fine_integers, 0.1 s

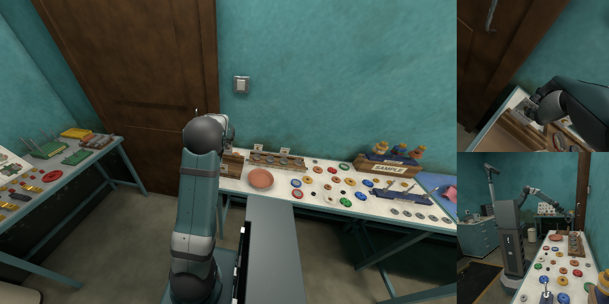R 98 -641 927, 6 -10 -99, -4 -99 10, 0, tips 16 42 123, 21 55 125, 4 56 124. Base. Head -79 39. Camera -44 89 1497, 14 -76 -63, -98 -19 0
9790,-64149,92662,30366,-610,928,0,1563,4217,12266,2130,5483,12476,445,5622,12412,0,0,0,-13846,6854

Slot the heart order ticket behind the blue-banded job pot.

9789,-64170,94670,30357,-601,931,0,1614,4660,12103,2022,4998,12319,445,5570,12402,8,0,4,-13835,6855
